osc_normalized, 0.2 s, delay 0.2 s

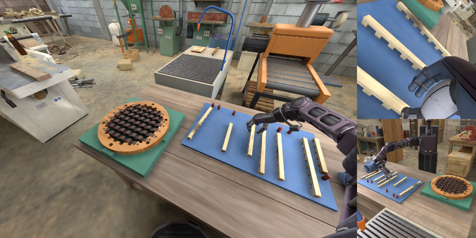R 539 -367 61, 0 1 -100, 45 89 0, 23, tips 13 22 104, 20 57 105, 5 57 106, -8 34 56, -18 33 50. Base. Camera 133 -2 536, 71 1 -70, 2 -100 0

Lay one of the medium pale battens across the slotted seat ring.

[-0.002, -0.003, -0.008, 0.000, 0.000, 0.000, 0.43, 0.000, 0.000, 0.000, 0.000, 0.000, 0.000, 0.000, 0.000, 0.000, 0.000, 0.000, 0.000, 0.000, 0.000, 0.000, 0.000, 0.000, 0.000]
